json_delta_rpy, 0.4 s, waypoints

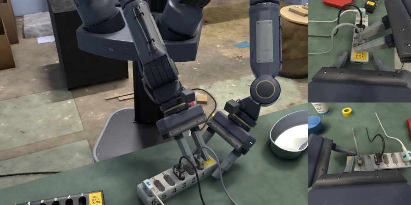R 656 290 54, 52 51 -68, 70 -71 0, 28. L 633 310 23, 51 -52 -68, -71 -70 0, 74. Camera 1198 294 633, -78 -16 -61, -20 98 0

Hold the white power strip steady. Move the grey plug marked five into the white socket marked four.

{"right": {"position": {"x": 0.3, "y": -0.1, "z": 0.0}, "grip": 0.00}, "left": {"position": {"x": 0.3, "y": -0.1, "z": 0.2}, "rotation": {"roll": -0.1, "pitch": 0.1, "yaw": 0.0}, "grip": 0.32}}
